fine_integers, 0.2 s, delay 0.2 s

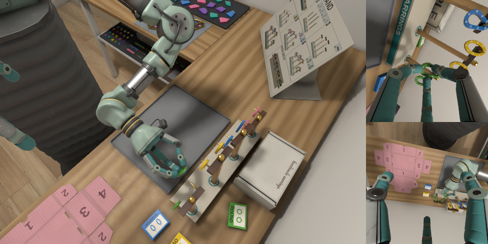R 452 22 436, 0 0 -100, 0 100 0, 142, tips 0 -82 147, 71 41 147, -71 41 147. L 555 259 125, 88 33 -34, -13 85 51, 23, tips 0 19 146, 17 -9 146, -17 -10 146. Base. Camera 742 191 690, -46 23 -86, 50 87 -3
45245,2240,43564,2,-31398,32,14210,0,-8182,14668,7069,4079,14675,-7069,4080,14674,55503,25852,12488,2108,19550,6272,2291,0,1940,14569,1672,-932,14576,-1695,-1026,14576,0,0,0

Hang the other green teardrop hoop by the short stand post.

45250,2257,43562,2,-31384,40,14210,0,-8180,14669,7068,4079,14675,-7068,4079,14675,57651,25232,13038,1911,17186,6777,825,0,1635,14451,1175,-666,14367,-1209,-725,14354,10,-7,0
